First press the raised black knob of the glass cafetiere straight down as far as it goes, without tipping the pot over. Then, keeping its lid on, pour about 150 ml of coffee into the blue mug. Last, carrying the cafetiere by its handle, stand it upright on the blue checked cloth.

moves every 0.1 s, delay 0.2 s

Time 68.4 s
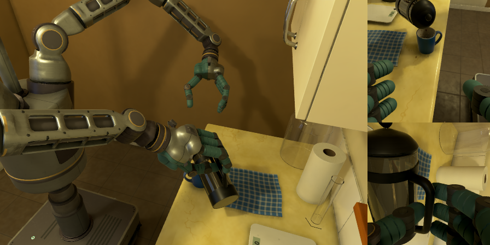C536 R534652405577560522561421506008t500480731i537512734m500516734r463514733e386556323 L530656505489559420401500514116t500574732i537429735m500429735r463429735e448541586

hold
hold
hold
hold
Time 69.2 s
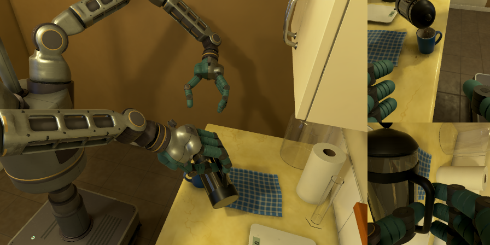C536 R534652405577560522561421506008t500480731i537512734m500516734r463514733e386556323 L530656505489559420401500514116t500574732i537429735m500429735r463429735e448541586

hold
hold
hold
hold
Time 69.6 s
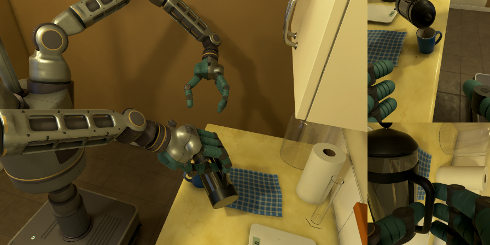C536 R534652405577560522561421506008t500480731i537512734m500516734r463514733e386556323 L530656505489559420401500514116t500574732i537429735m500429735r463429735e448541586

hold
hold
hold
hold
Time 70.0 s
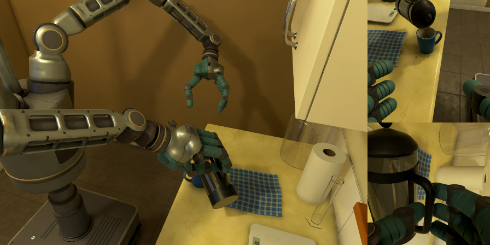C536 R534652405577560522561421506008t500480731i537512734m500516734r463514733e386556323 L530656505489559420401500514116t500574732i537429735m500429735r463429735e448541586

hold
hold
hold
hold
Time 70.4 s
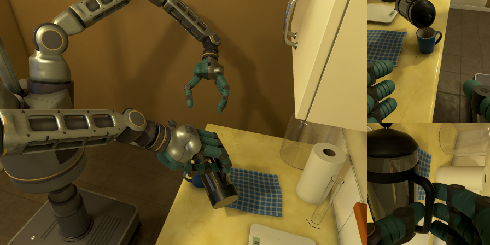C536 R534652405577560522561421506008t500480731i537512734m500516734r463514733e386556323 L530656505489559420401500514116t500574732i537429735m500429735r463429735e448541586

hold
Ri500496499m500490496r500494498
hold
hold
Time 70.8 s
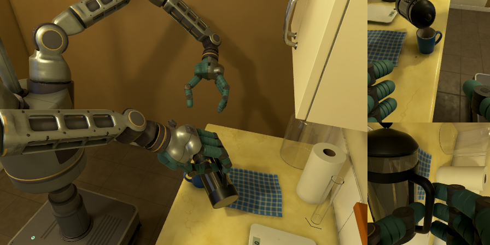C536 R534652405577560522561421506008t500480731i537512734m500516734r463514733e386556323 L530656505489559420401500514116t500574732i537429735m500429735r463429735e448541586

hold
hold
R498497499499500500500
R498497499498500500500
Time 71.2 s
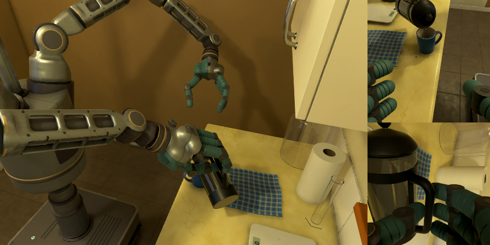C536 R534652405577560522561421506008t500480731i537511734m500516734r463515734e386556323 L530656505489559420401500514116t500574732i537429735m500429735r463429735e448541586

R498497499498500500500
R498497499498499500500
hold
R499497499498499500500
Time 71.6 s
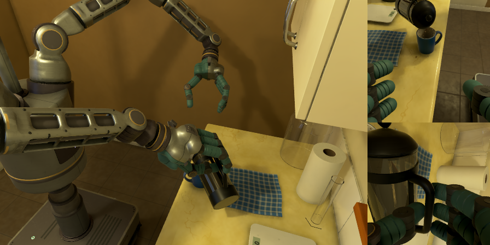C536 R534653404576561521561421508008t500480731i537511734m500516734r463514734e387555323 L530656505489559420401500514116t500574732i537429735m500429735r463429735e448541586

R498497499
R498497499498500500500
hold
hold
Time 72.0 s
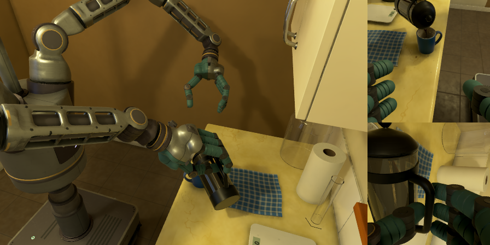C536 R535653404576562520561421510008t500480731i537511734m500516734r463514734e387553324 L530656505489559420401500514116t500574732i537429735m500429735r463429735e448541586

hold
hold
hold
hold
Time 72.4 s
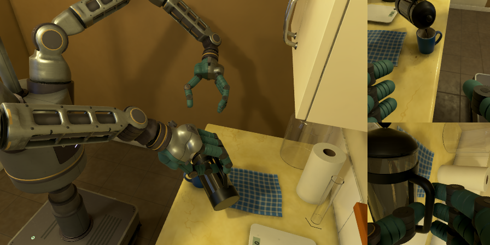C536 R535653404576562519561421511008t500480731i537511734m500516734r463514734e388553325 L530656505489559420401500514116t500574732i537429735m500429735r463429735e448541586

hold
hold
hold
hold
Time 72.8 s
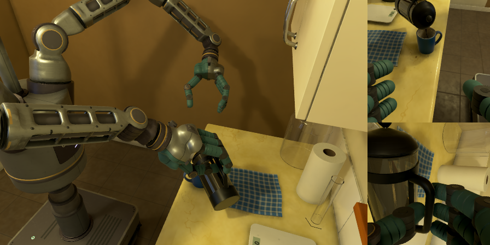C536 R535653404576562520561421511008t500480731i537511734m500516734r463514734e388553325 L530656505489559420401500514116t500574732i537429735m500429735r463429735e448541586

hold
hold
hold
hold
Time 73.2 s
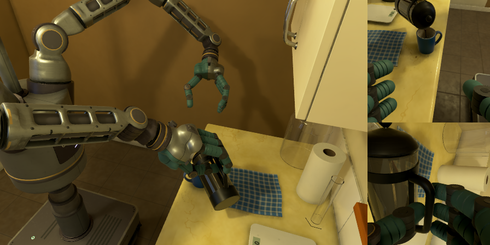C536 R535653404576562520561421511008t500480731i537511734m500516734r463514734e388553325 L530656505489559420401500514116t500574732i537429735m500429735r463429735e448541586

hold
hold
hold
hold
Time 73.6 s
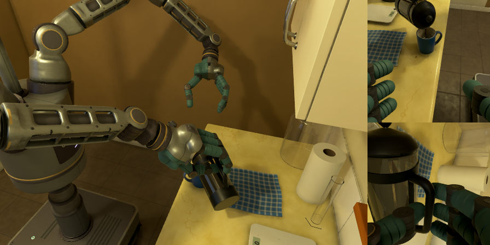C536 R535653404576562520561421511008t500480731i537511734m500516734r463514734e388553325 L530656505489559420401500514116t500574732i537429735m500429735r463429735e448541586

hold
hold
hold
hold
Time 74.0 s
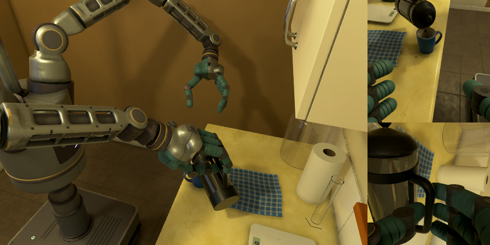C536 R535653404576562520561421511008t500480731i537511734m500516734r463514734e388553325 L530656505489559420401500514116t500574732i537429735m500429735r463429735e448541586

R499498497502500501500
R500500495504500502500
R500501493505500502500
R500501494505500502500
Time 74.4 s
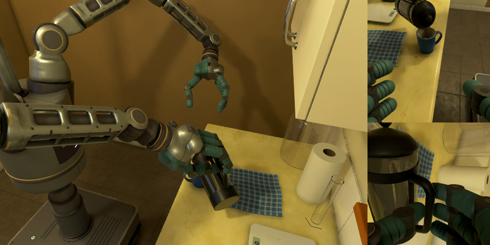C536 R535653404576562520562422510008t500480731i537511734m500516734r463514734e388552325 L530656505489559420401500514116t500574732i537429735m500429735r463429735e448541586

R499501493506500502500
R499501494506500502500
R500501493506500502500
R500502494506500503500
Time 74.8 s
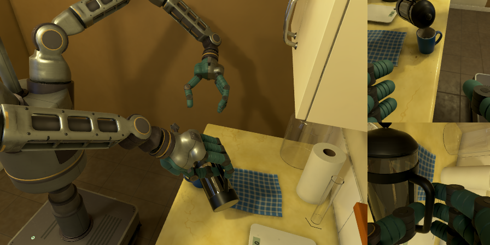C536 R536655402573563526564423504008t500480731i537510734m500516734r463514734e387551325 L530656505489559420401500514116t500574732i537429735m500429735r463429735e448541586

R500502494506500503500
R500502494505500502500
R499499495503500501500
hold
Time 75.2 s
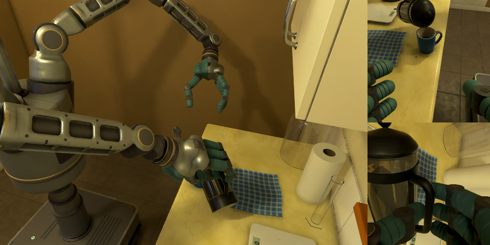C536 R537657400571563532567426497008t500480731i537510734m500516734r463515734e388547327 L530656505489559420401500514116t500574732i537429735m500429735r463429735e448541586

hold
hold
hold
hold
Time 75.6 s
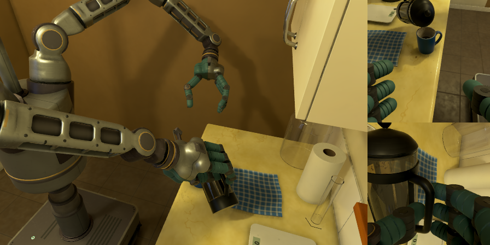C536 R537657399571563533567426496008t500480731i537510734m500516734r463515734e389545328 L530656505489559420401500514116t500574732i537429735m500429735r463429735e448541586

hold
hold
hold
hold
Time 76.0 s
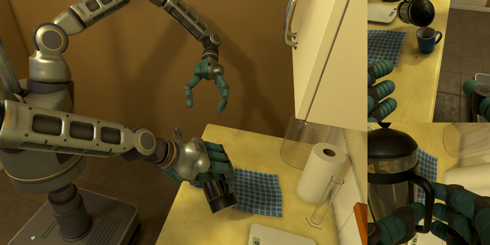C536 R537658399571563532567426496008t500480731i537510734m500516734r463515734e389545328 L530656505489559420401500514116t500574732i537429735m500429735r463429735e448541586

hold
hold
hold
hold
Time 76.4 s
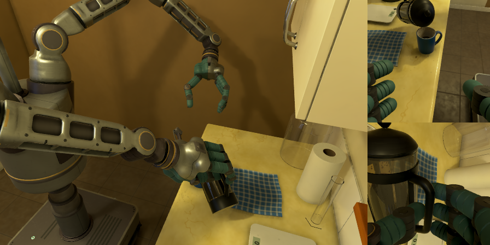C536 R537658399571563532567426496008t500480731i537510734m500516734r463515734e389545328 L530656505489559420401500514116t500574732i537429735m500429735r463429735e448541586

hold
hold
hold
hold
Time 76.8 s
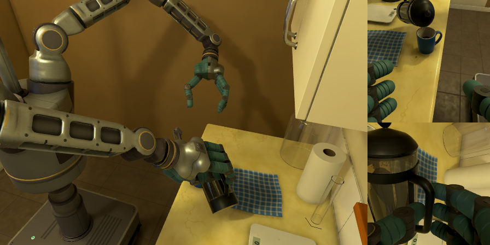C536 R537658399571563532567426496008t500480731i537510734m500516734r463515734e389545328 L530656505489559420401500514116t500574732i537429735m500429735r463429735e448541586

hold
hold
hold
hold
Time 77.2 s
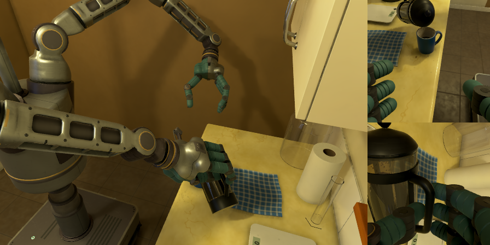C536 R537658399571563532567426496008t500480731i537510734m500516734r463515734e389545328 L530656505489559420401500514116t500574732i537429735m500429735r463429735e448541586

hold
hold
R498498499502500501500
R499499497504501502500
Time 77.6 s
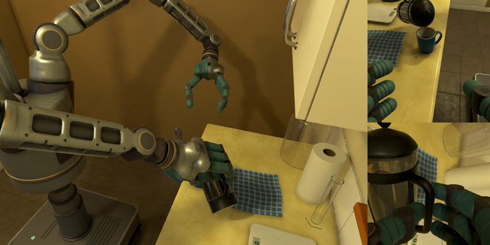C536 R537658399571563532567426496008t500480731i537510734m500516734r463515734e389545328 L530656505489559420401500514116t500574732i537429735m500429735r463429735e448541586

R500500495506501503500
R501501492508501504500
R503499490510502504500e529465542
R504497488511503505500e528474539
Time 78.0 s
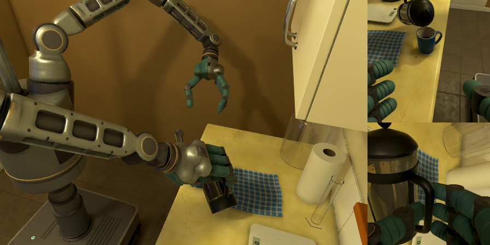C536 R538659398569563536569429491008t500480731i537510734m500516734r463515734e392540332 L530656505489559420401500514116t500574732i537429735m500429735r463429735e448541586

R503498488511503506500e525485531
R504498490511503506500e521496522
R504499491511504505500e518504514
R505499491511505505500r500492497e515509508 L498498499
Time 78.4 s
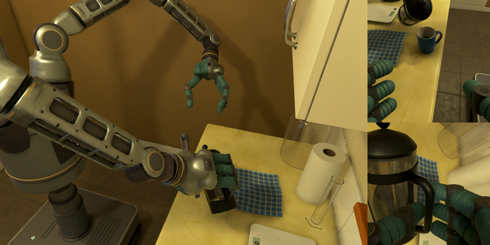C536 R540659394566560545573436478008t500480731i537510734m500516734r463515734e400530345 L530656505489559420401500514116t500574732i537429735m500429735r463429735e448541586

R506497491512505504500e513512504
R507496491512505504500
R507497492512505503500
R508497493512505503500
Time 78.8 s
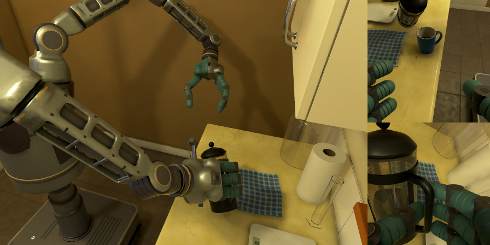C536 R543659391565557551576446463008t500480731i537510734m500516734r463515734e405532348 L530656505489559420401500514116t500574732i537429735m500429735r463429735e447540586

R509498495512506503500
R510498497513507502500
R512499500513507502500
R513499501512508502500
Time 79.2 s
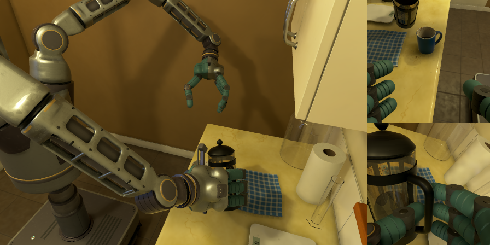C536 R548659389566551555575457450008t500480731i537510734m500516734r463516734e408537348 L530656505489559420401500514116t500574732i537429735m500429735r463429735e447540586

R515499505511508502500
R516501508511509501500
R518502510511510501500
R519502512511510500500
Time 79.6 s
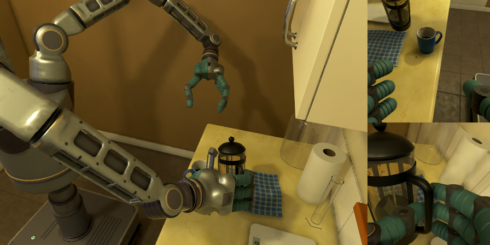C536 R554660390570545556571469437008t500480731i537510734m500516734r463516734e411544347 L530656505489559420401500514116t500574732i537429735m500429735r463429735e447541586

R520503515510510500500
R520504516510511500500
R519504516510511500500e510529499
R517506513511510500500i500499499r500489496
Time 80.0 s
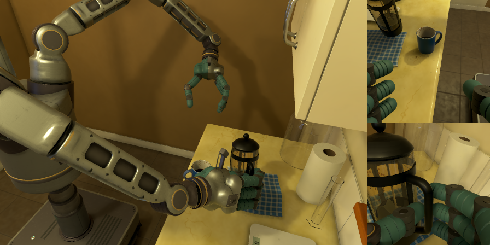C536 R563663395576539551562479425008t500480731i537510734m500516734r463517734e413552345 L530656505489559420401500514116t500574732i537429735m500429735r463429735e447540586

R515509509512509500500
R512512506513508499500
R508514502514507499500
R505515501514506499500
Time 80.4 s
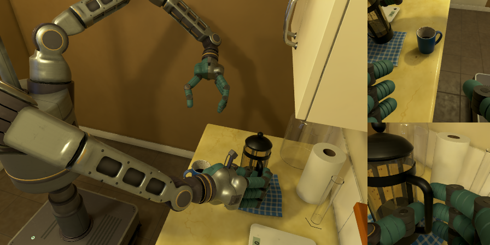C536 R572667400582533546552491415008t500480731i537510734m500516734r463516734e416562345 L530656505489559420401500514116t500574732i537429735m500429735r463429735e447540586

R503514498512504498500
R501511498511503498500
R500507497508502499500
R498503499506501499500
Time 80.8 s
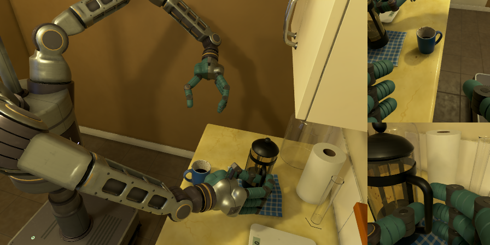C536 R575674400586525545546504411008t500480731i537510734m500516734r463517734e418576344 L530656505489559420401500514116t500574732i537429735m500429735r463429735e447540586

R498499499
hold
hold
R498496499503500500500
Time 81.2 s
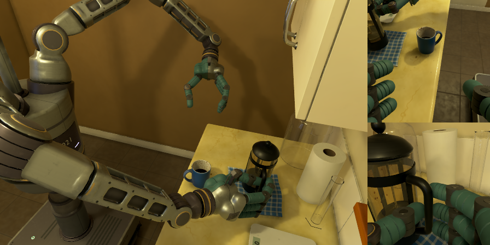C536 R575676400586522545545508411008t500480731i537510734m500516734r463517734e418582344 L530656505489559420401500514116t500574732i537429735m500429735r463429735e447540586

hold
R498497500
hold
hold
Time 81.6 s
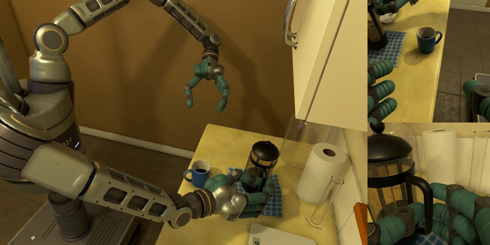C536 R575676399586522546545509411008t500480731i537510734m500516734r463517734e418582344 L530656505489559420401500514116t500574732i537429735m500429735r463429735e447540586

R498496499503500499500
R497495499
hold
R498496500
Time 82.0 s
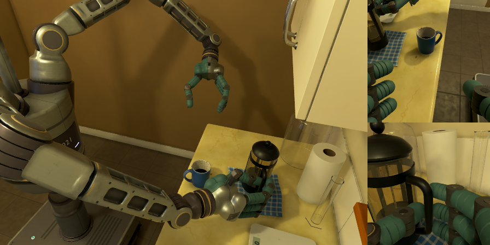C536 R575676400586522546545510411008t500480731i537510734m500516734r463517734e418582344 L530656505489559420401500514116t500574732i537429735m500429735r463429735e447540586

hold
hold
R498498500501500499500 L500496496499499499500t500494500i500505500m500506500r500505500
R497500500500500498500 L503493490498498499500t500489500i500511500m500511500r500511500
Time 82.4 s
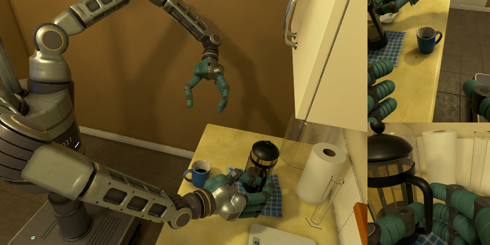C536 R575676400586521546545510411008t500480731i537510734m500516734r463517734e418582344 L530656505489559420401500514116t500574732i537429735m500429735r463429735e447540586

R496503501498500498500 L507488482497497500500t500488500i500512500m500512500r500512500
R496505500498500498500 L510484474495496500500t500488500i500512500m500512500r500512500
R497505501499500498500 L515480466494495499500t500488500i500512500m500512500r500512500
R497504500500500499500 L518478461493494499500t500488500i500512500m500512500r500512500
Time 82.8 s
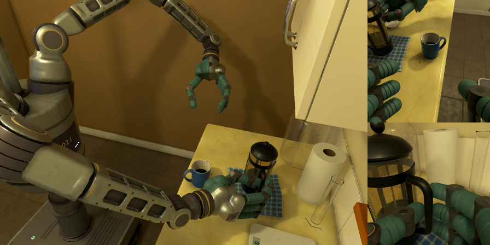C536 R575678400587522545545505411008t500480731i537510734m500516734r463517734e418583344 L533654500491556418401500511096t500564732i537439735m500439735r463440735e448541586

R497502501 L519476458492493499500t500488500i500512500m500512500r500512500
R498501500 L519476458491492499500t500497500i500502500m500502500r500502500
R498500500501500499500 L519475457491492499500t500491498i500505499m500505499r500505499
R498500499 L520475457491492499500t500496500i500503500m500503500r500502500
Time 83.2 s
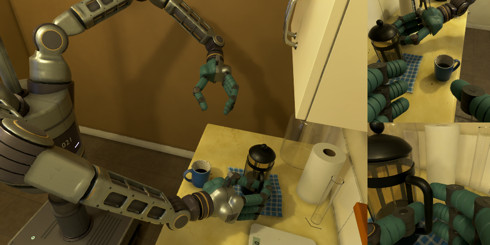C536 R574681400587522545545503411008t500480731i537510734m500516734r463517734e418585344 L541645484498548412400501503069t500551732i537453735m500453735r463453735e450542584

L520475456491492499500t500494499i500504499m500504499r500504499
L520475457491492498500t500500501i500501500m500501500r500501500
L520476457491491498500e509518498
L519478456491491499500
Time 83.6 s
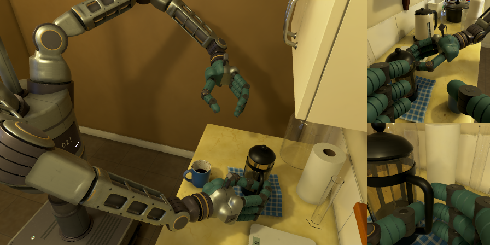C536 R574681400587522545545502411008t500481731i537511734m500516734r463517734e418586344 L550635466507537407400501493061t500546731i537456734m500456734r463456734e453544581

L517481454491492499500
L516484454491492499500
L513490457492493499500
L509494464494494499500
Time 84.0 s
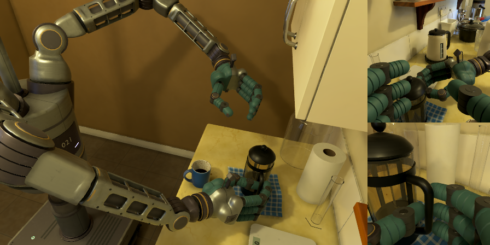C536 R574681400587522545545502411007t500481731i537511734m500516734r463517734e418586344 L559627447517526405401501483062t500547732i537456734m500456734r463456734e456550579

L505496475496495499500
L502497485497496499500
R498497501 L500499494
hold
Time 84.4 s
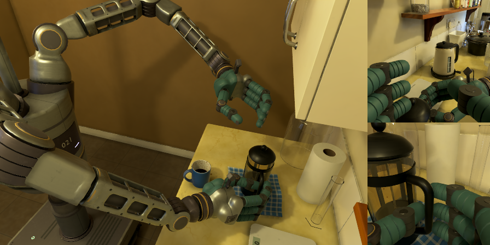C536 R575682400587522545545502411007t500481731i537511734m500516734r463517734e418586344 L563625434523519405403500476062t500547732i537456734m500456734r463456734e460558576

hold
L498498500
hold
hold
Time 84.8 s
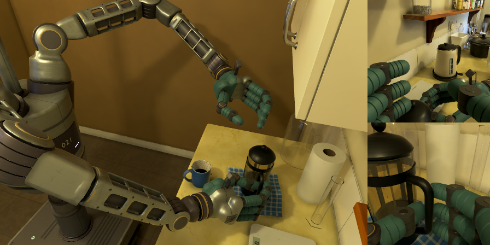C536 R574681400587522545545502411007t500481731i537511734m500516734r463517734e418586344 L563625433524517405403500475062t500547732i537456734m500456734r463456734e461560577

R498497500501500500500 L499498494
R498497501 L500498487
R499497501500500500500 L502498477
L503500471
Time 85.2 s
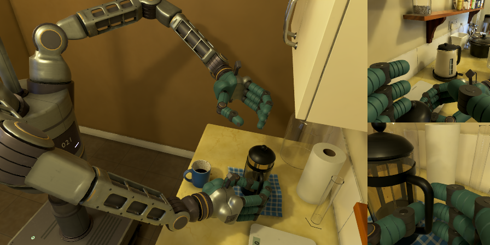C536 R574681400587522545545502411007t500481731i537511734m500516734r463517734e418586344 L563625432524517405403500475062t500547732i537456734m500456734r463456734e461560577

L502502468
R498498500501500500500 L502505472
R498497501 L501509483
L499513493
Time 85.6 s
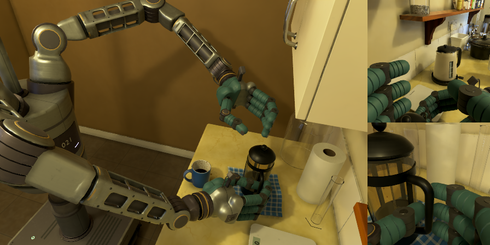C536 R575681400587523544545501411007t500481731i537511734m500516734r463516734e418585344 L565626420524517404403500476062t500547732i537456734m500456734r463456734e465563570

L498512500
L498509501
L499505501
L498504500
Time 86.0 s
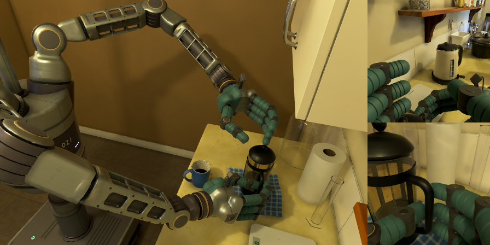C536 R574681400587523544545501411007t500481731i537511734m500516734r463517734e418585344 L565632417524517405403500475062t500547732i537456734m500456734r463456734e467567567

L498504500
L498504500
L499503500
L499503500
